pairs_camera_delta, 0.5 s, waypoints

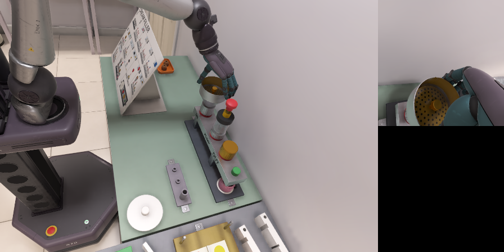R 88 -134 722, -20 62 76, 91 40 -8, 96, tips 14 -9 124, 21 105 124, 4 104 125, -13 100 122, -27 96 107. Base. Camera 1476, 19 -63 -75

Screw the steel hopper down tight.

position x=+2 y=+0 z=+0 rotation rx=-6.1 ry=+17.5 rz=+20.4 thumb thumb_x=+1 thumb_y=-12 thumb_z=-5 index index_x=+0 index_y=+10 index_z=-6 middle middle_x=+0 middle_y=+10 middle_z=-4 ring ring_x=+0 ring_y=+13 ring_z=-3 little little_x=+0 little_y=+10 little_z=-6 | base forward=+0 left=+0 turn_left=+0.0
